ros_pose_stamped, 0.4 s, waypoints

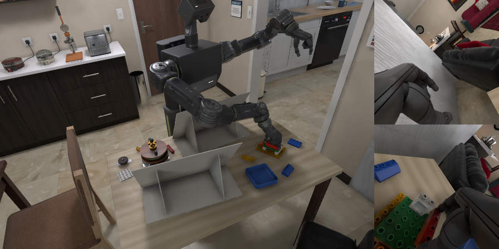R 492 135 64, -1 0 -100, 98 19 -1, 41, tips 13 2 105, 13 74 107, 5 37 53, -8 36 47, -18 35 42. L 433 369 451, 34 0 -94, -94 0 -34, 27, tips 13 -12 104, 12 -66 105, 5 -36 62, -9 -34 56, -18 -33 50. Base. Camera 948 -674 817, -68 46 -57, 60 79 -8
right_pose: {position: {x: 0.4919, y: 0.1349, z: 0.0638}, orientation: {x: -0.636, y: -0.772, z: 0.004, w: 0.003}}
right_gripper: {position: 0.0411}
right_thumb: {thumb_x: 0.0127, thumb_y: 0.0021, thumb_z: 0.1046}
right_index: {index_x: 0.0125, index_y: 0.0741, index_z: 0.1075}
right_middle: {middle_x: 0.0053, middle_y: 0.0375, middle_z: 0.0530}
right_ring: {ring_x: -0.0081, ring_y: 0.0364, ring_z: 0.0467}
right_little: {little_x: -0.0183, little_y: 0.0348, little_z: 0.0424}
left_pose: {position: {x: 0.4330, y: 0.3691, z: 0.4511}, orientation: {x: -0.696, y: 0.697, z: -0.120, w: 0.122}}
left_gripper: {position: 0.0268}
left_thumb: {thumb_x: 0.0127, thumb_y: -0.0118, thumb_z: 0.1045}
left_index: {index_x: 0.0120, index_y: -0.0662, index_z: 0.1053}
left_middle: {middle_x: 0.0051, middle_y: -0.0362, middle_z: 0.0618}
left_ring: {ring_x: -0.0086, ring_y: -0.0335, ring_z: 0.0556}
left_little: {little_x: -0.0182, little_y: -0.0326, little_z: 0.0498}
base: {forward: 0.0000, left: 0.0000, turn_left: 0.000}

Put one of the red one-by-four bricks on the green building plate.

right_pose: {position: {x: 0.4895, y: 0.1417, z: 0.0578}, orientation: {x: -0.636, y: -0.772, z: 0.004, w: 0.003}}
right_gripper: {position: 0.0261}
right_thumb: {thumb_x: 0.0149, thumb_y: 0.0290, thumb_z: 0.1026}
right_index: {index_x: 0.0133, index_y: 0.0569, index_z: 0.1066}
right_middle: {middle_x: 0.0053, middle_y: 0.0375, middle_z: 0.0529}
right_ring: {ring_x: -0.0082, ring_y: 0.0365, ring_z: 0.0464}
right_little: {little_x: -0.0180, little_y: 0.0348, little_z: 0.0424}
left_pose: {position: {x: 0.4332, y: 0.3685, z: 0.4513}, orientation: {x: -0.696, y: 0.697, z: -0.120, w: 0.122}}
left_gripper: {position: 0.0270}
left_thumb: {thumb_x: 0.0128, thumb_y: -0.0119, thumb_z: 0.1045}
left_middle: {middle_x: 0.0051, middle_y: -0.0362, middle_z: 0.0619}
left_ring: {ring_x: -0.0086, ring_y: -0.0340, ring_z: 0.0552}
left_little: {little_x: -0.0175, little_y: -0.0327, little_z: 0.0494}
base: {forward: 0.0001, left: -0.0001, turn_left: -0.001}
